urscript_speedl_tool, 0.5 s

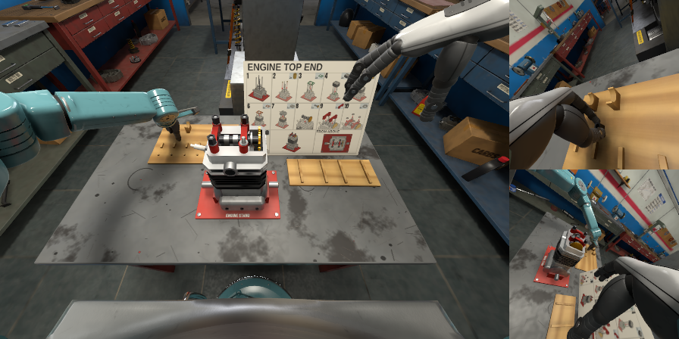R 217 165 250, 0 100 0, -86 0 50, 96, tips 16 -12 123, 21 105 124, 4 106 126. L -303 470 488, 0 100 0, 64 0 -77, 1, tips 15 -35 124, 17 -59 125, 6 -44 70. Base. Head 0 55. Camera 494, 0 82 57, 100 0 0

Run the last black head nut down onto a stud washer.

speedl(in_tool([0.000, 0.000, 0.000, 0.00, 0.00, 0.00]), a=5) # right
rq_move(1) # right
set_thumb([0.000, 0.000, 0.000]) # right
set_index([0.000, 0.000, 0.000]) # right
set_middle([0.000, 0.000, 0.000]) # right
speedl(in_tool([0.001, 0.014, -0.039, 0.00, 0.00, 0.07]), a=5) # left
rq_move(255) # left
set_thumb([0.000, 0.002, 0.000]) # left
set_index([0.000, 0.002, 0.001]) # left
set_middle([0.000, 0.000, -0.008]) # left
set_base([0.000, 0.000, 0.000])
set_head([0.00, 0.00])
